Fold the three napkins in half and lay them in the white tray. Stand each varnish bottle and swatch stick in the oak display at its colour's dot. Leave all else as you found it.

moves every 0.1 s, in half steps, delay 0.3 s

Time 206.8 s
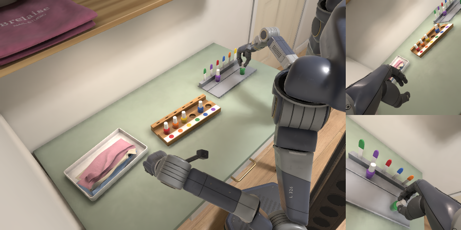C545 R577707544500600500439500579008t515533625i524556626m506558625r490540559l479539554e621680456 L478685366496600507547509412021t515472624i523435625m506435625r490460566l479461559e554664306

R491452484r499501499l500501499
R476456468500498500500t503516495i497490496
R461468455498494498500
R454478449498494500500r500501499l500501499
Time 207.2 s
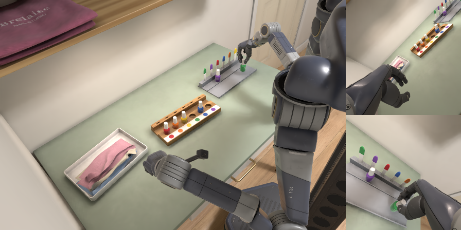C545 R577699543499600500439499579008t515534624i525555626m506558625r490541557l479541552e620679458 L478685366496600507547509412021t515472624i523435625m506435625r490460566l479461559e554664306

R450484446500494500500
R450486445500494500500t503518494m500492496r500502499
R452486445500494500500i498490496
R452486447500494500500
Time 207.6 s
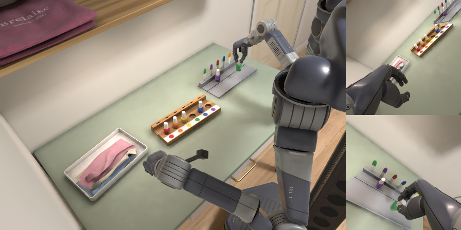C545 R568693533500600500436500577008t515534624i524555626m506558625r490542556l478542551e619680457 L478685366496600507547509412021t515472624i523435625m506435625r490460566l479461559e554664306

R450488446498494500500
R450486446498494500500
R452486447500494500500e500498508
R452486447500494502500
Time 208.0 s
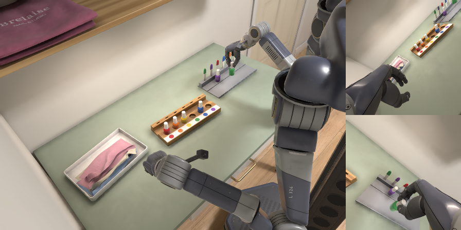C545 R557690521500600500433500574008t515534624i525555626m507558625r490543556l478542551e619680454 L478685365496600507547509412021t515472624i523435625m506435625r490460566l479461559e554664306

R452486447500494502500
R452486447500492500500
R452486447500494500500
R452486447500494500500
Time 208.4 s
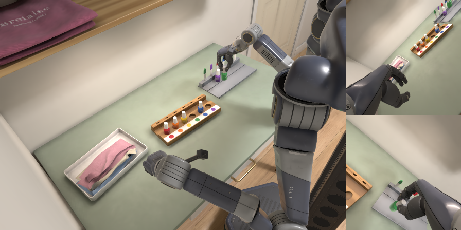C545 R545687509500600500430500571008t515534624i525555626m507558625r490543556l478542551e618680455 L478685365496600507547509412021t515472624i523435625m506435625r490460566l479461559e554664306

R452490445500494502500
R452494445500494502500
R453496443500494502500
R455498443500494502500
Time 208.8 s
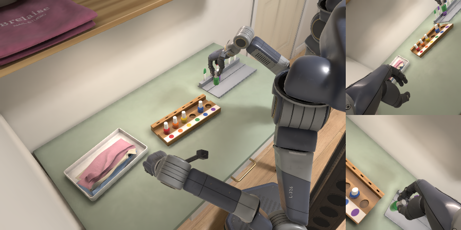C545 R534684497500600500426500567008t515534624i525555626m507558625r490543556l478542551e614679459 L478685365496600507547509412021t515472624i523435625m506435625r490460566l479461559e554664306

R455498443501494504500
R454498445501494504500
R452498445500494502500e467488522
R452498445500494502500e462486523
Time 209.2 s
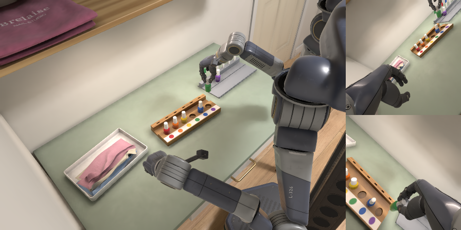C545 R523684484499600500423499564007t515534624i525554626m507558625r490543556l478542551e609678462 L478685365496600507547509412021t515472624i523435625m506435625r490460566l479461559e554664306

R455500443502494502500
R455504443501494504500
R464520456499494504500
R479546473
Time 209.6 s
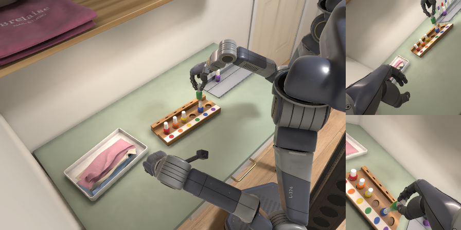C545 R512684472497600501420498561007t516534624i525554626m507558625r490543556l478542551e602675466 L478685365496600507547509412021t515472624i523435625m506435625r490460566l479461559e554664306

R492560488
R499558496
R502546500
R502532500
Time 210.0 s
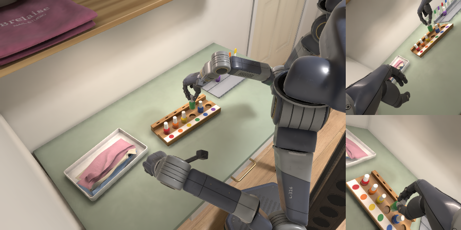C545 R505691463496600501419497558007t516534624i525554626m507558625r490543556l478542551e598674465 L478685365496600508547509412021t515472624i523435625m506435625r490460566l479461559e554664306

R502518498
R504508501
hold
hold
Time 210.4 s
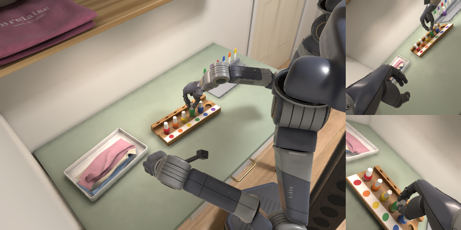C545 R505700463496600501419496558007t516534624i525554626m507558625r490543556l478542551e602677462 L478685365496600508547509412021t515472624i523435625m506435625r490460566l479461559e554664306

hold
hold
Ri497492497m499490495
R504498501
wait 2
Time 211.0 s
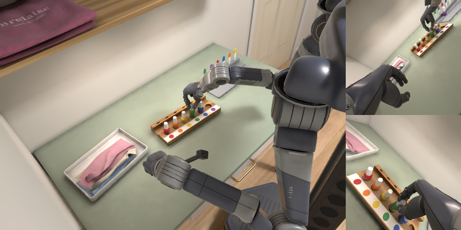C545 R505701463496600501419496558007t516534624i525554626m507558625r490543556l478542551e602677461 L478685365496600508547509412021t515472624i523435625m506435625r490460566l479461559e554664306

hold
hold
R502502502
R503504503500500502500
R504504501
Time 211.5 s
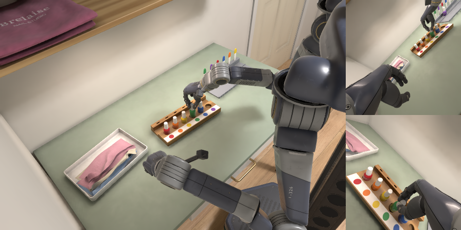C545 R505701463496600501419496558007t516534624i524554626m506558625r490543556l478542551e603677461 L478685365496600508547509412021t515472624i523435625m506435625r490460566l479461559e554664306

R502506500
R502508500
R502508500
R502508500
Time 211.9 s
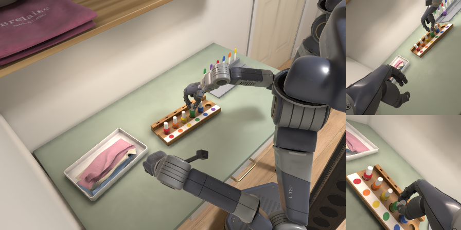C545 R505702463495600500419496558007t516534624i524554626m506558625r490543556l478542551e603677461 L478685365496600508547509412021t515472624i523435625m506435625r490460566l479461559e554664306

R504506501
R504504501
R502504500
R502504500
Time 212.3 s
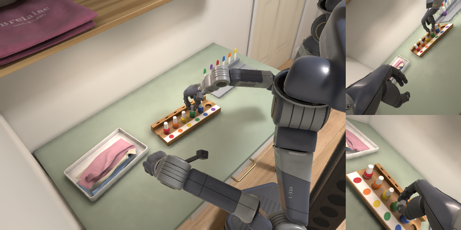C545 R505704463495600500419496558007t516534624i524554626m506558625r490543556l478542551e604677460 L478685365496600508547509412021t515472624i523435625m506435625r490460566l479461559e554664306

hold
hold
Rt501509497i499496499m500495498
Rt500499500i500499500m500499500
Rt500498500i500501500m500501500
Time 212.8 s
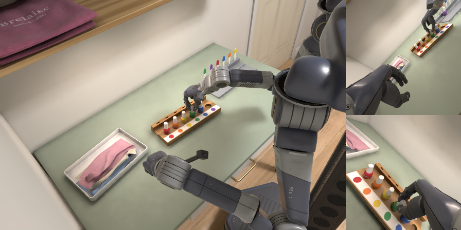C545 R505705463495600501419496558007t516534624i524554626m506558625r490543556l478542551e604678460 L478685365496600508547509412021t515472624i523435625m506435625r490460566l479461559e554664306

Rt500498500i500503500m500503500
Rt500497500i500504500m500504500
Rt500493500i501512500m500508500r500499502l500499501
Rt500491500i499515499m500511500r500496504l501497503
Rt500494500i499511499m500508500r500499505l500499504
Rr500499503l500499503
Ri500501500r500501504l501499505
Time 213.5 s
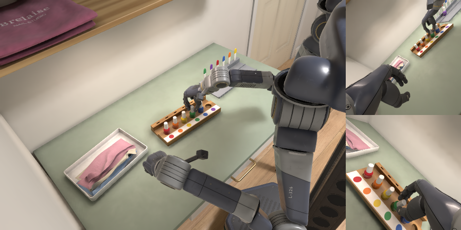C545 R505705463495600500419496558019t515528625i524560626m506563625r490543556l478542551e604678460 L478685365496600508547509412021t515472624i523435625m506435625r490460566l479461559e554664306

R502496500
R502492500r500501503l501500504
R502486500r500500502
R502482500
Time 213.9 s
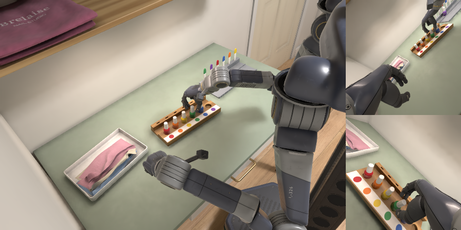C545 R505705463495600500419496558034t515523625i524571625m506571625r490541562l478539556e604678460 L478685365496600508547509412021t515472624i523435625m506435625r490460566l479461559e554664306

R502476500r500499501
R502470500
R504470501r500499501
R504474501e491494514
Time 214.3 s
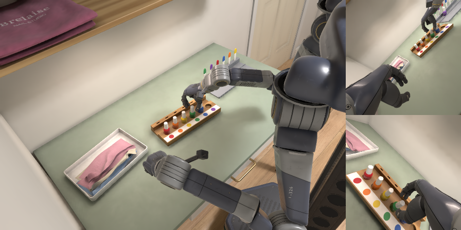C545 R505703463495600500419496558034t515522625i524571625m506571625r490541565l479539560e604677460 L478685365496600508547509412021t515472624i523435625m506435625r490460566l479461559e554664306

R502480500
R502486500
R502490498
R502494500
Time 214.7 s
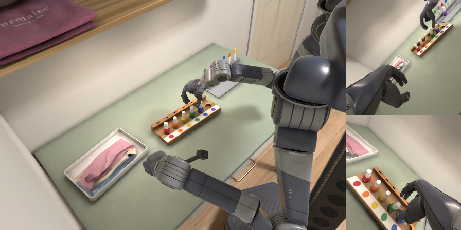C545 R505697463495600500419496558034t515522625i524571625m506571625r490540566l479539560e601676462 L478685365496600508547509412021t515472624i523435625m506435625r490460566l479461559e554664306

hold
hold
Rt500499500i500501501m500499500
Rt500492501i499510502m499490494
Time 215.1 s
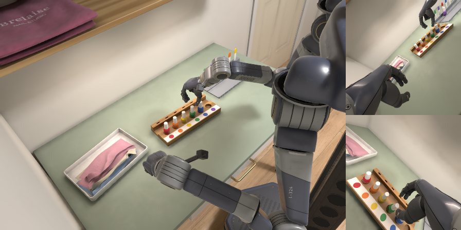C545 R505695463495600500419496558034t515522625i524571625m506571625r490540566l479539560e600676463 L478685365496600508547509412021t515472624i523435625m506435625r490460566l479461559e554664306

Rt499480501i496522501m499476477
Rt500471499i494527499m500476462
Rt500474497i494521497m501487463
Ri495512497m501496478
Rm500498491
Rm500499494
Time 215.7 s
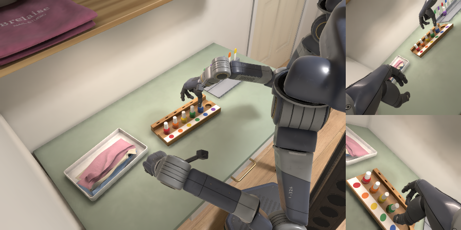C545 R505695463495600500419496558053t515503626i520594627m505547600r490540566l479539560e600676463 L478685365496600508547509412021t515472624i523435625m506435625r490460566l479461559e554664306

hold
R505498505t500513502i500492502
R507496514t500517502i500484502
R513494525500502500500t500515501i500485501
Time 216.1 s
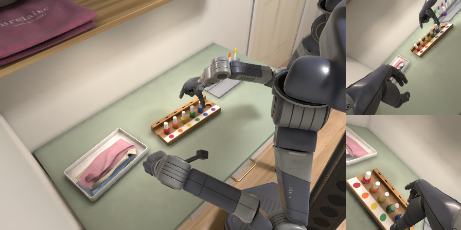C545 R505695463495600500419496558072t515488623i515605624m506543577r490540566l479539560e600676463 L478685365496600508547509412021t515472624i523435625m506435625r490460566l479461559e554664306

R517492536t500510500i500489500
R521490547498504498500t500510500i500490500
R524486558498506498500t500512500i500489500
R528484563500506498500t500511500i500489500
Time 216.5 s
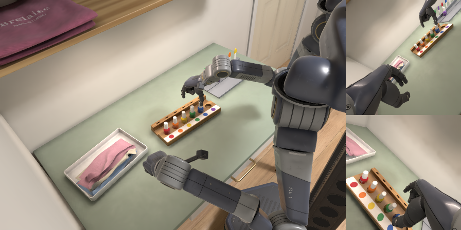C545 R507694466495600501419496558049t515503625i515590626m506543574r490540566l479539560e602676463 L478685365496600508547509412021t515472624i523435625m506435625r490460566l479461559e554664306

R528486563500504498500t500509500i500488500
R527486565500504498500t500508500i500492500
R527484565500506498500t500508500i500493500
R528484563500506498500t500504500
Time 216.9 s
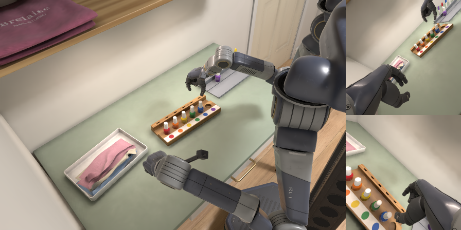C545 R510692476496600500421497561031t515515625i515579626m506543574r490540566l479539560e604676464 L478685365496600508547509412021t515472624i523435625m506435625r490460566l479461559e554664306

R528486563500504498500t500503499i500495499
R528486563500504498500i500499499e505492524
R528486563500506498500t500501500
R529490563
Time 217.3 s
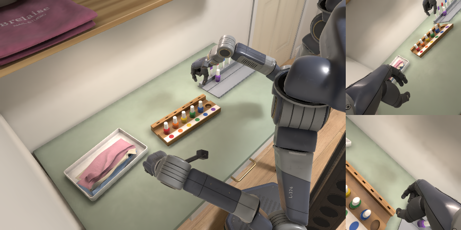C545 R517688492498600500423499564015t515526625i515568626m506543574r490540566l479539560e606676467 L478685365496600508547509412021t515472624i523435625m506435625r490460566l479461559e554664306

R534496562498504500500
R536500561500506500500
R536502561
R536504561500504500500
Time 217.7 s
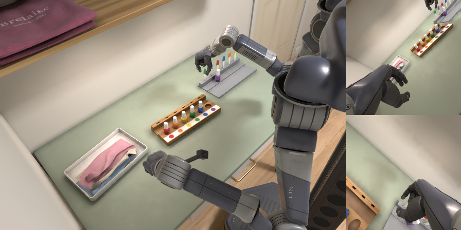C545 R522686505500600500425499567013t515527624i516567625m506543574r490540566l479539560e607674471 L478685365496600508547509412021t515472624i523435625m506435625r490460566l479461559e554664306

R536504561500504500500
R537502559500504500500
R537502559500504500500
R537504559500504500500e512492519
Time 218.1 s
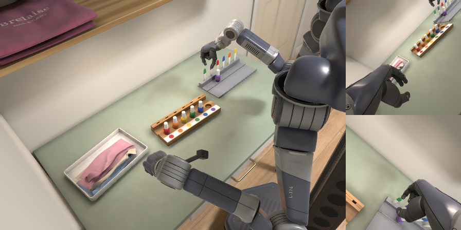C545 R530686520500600500428500569013t515527625i516567625m506543574r490540566l479539560e610674472 L478685365496600508547509412021t515472624i523435625m506435625r490460566l479461559e554664306

R536504561502504500500
R533512554502504500500
R528530543500504500500
R518542528
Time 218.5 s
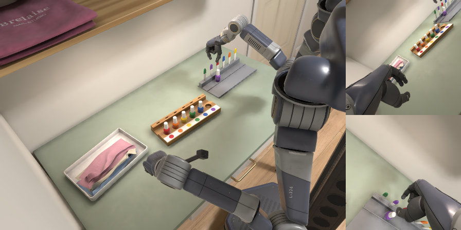C545 R538687534500600499430500571013t515527625i516567625m506543574r490540566l479539560e612673476 L478685365496600507547509412021t515472624i523435625m506435625r490460566l479461559e554664306

R510548512
R503542503
R500532498
R500518498
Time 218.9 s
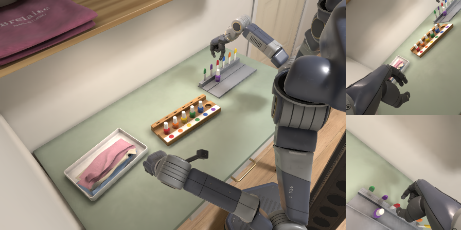C545 R543693543500600499432500573013t515527625i516567625m506543574r490540566l479539560e614673477 L478685366496600507547509412021t515472624i523435625m506435625r490460566l479461559e554664306

hold
R502500498
hold
hold
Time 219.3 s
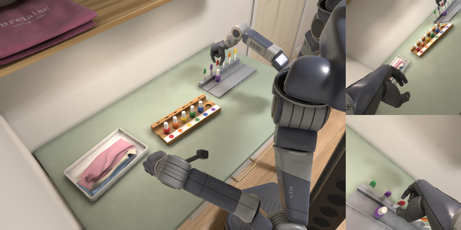C545 R543701544500600500432500573013t515527625i516567625m506543574r490540566l479539560e614674474 L478685365496600507547509412021t515472624i523435625m506435625r490460566l479461559e554664306

hold
hold
R500498500
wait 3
Rt500506500i500497501
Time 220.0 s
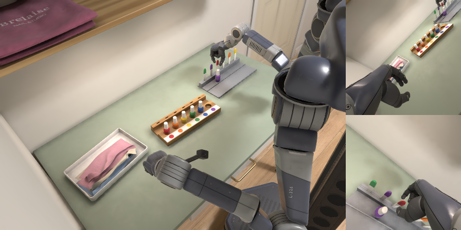C545 R543701544500600500432500573013t515527625i516567625m506543574r490540566l479539560e614674474 L478685366496600507547509412021t515472624i523435625m506435625r490460566l479461559e554664306

hold
Rt500506500i500496500
Rt500505500i500493500
Rt500505500
Rt500505500i501494500
Rt500505500i501493500
